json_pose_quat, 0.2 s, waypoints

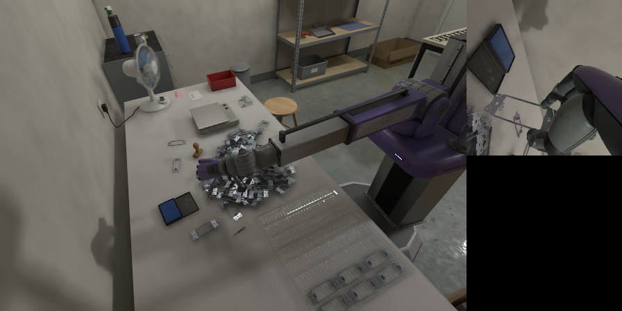R 905 -23 148, 14 -71 -69, 99 6 14, 15, tips 15 22 122, 14 72 123, 7 33 78, -9 30 70, -18 31 63. Base. Camera 891 629 819, -12 -73 -68, -97 24 -9
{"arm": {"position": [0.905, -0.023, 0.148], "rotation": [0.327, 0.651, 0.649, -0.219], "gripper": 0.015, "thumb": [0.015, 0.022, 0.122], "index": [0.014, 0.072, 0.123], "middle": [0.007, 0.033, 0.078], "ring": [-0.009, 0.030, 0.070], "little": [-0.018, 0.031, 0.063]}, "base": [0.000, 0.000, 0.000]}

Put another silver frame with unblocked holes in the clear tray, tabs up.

{"arm": {"position": [0.918, 0.044, 0.132], "rotation": [0.384, 0.585, 0.666, -0.259], "gripper": 0.000, "thumb": [0.016, 0.029, 0.121], "index": [0.016, 0.064, 0.122], "middle": [0.007, 0.034, 0.077], "ring": [-0.009, 0.030, 0.068], "little": [-0.017, 0.031, 0.064]}}
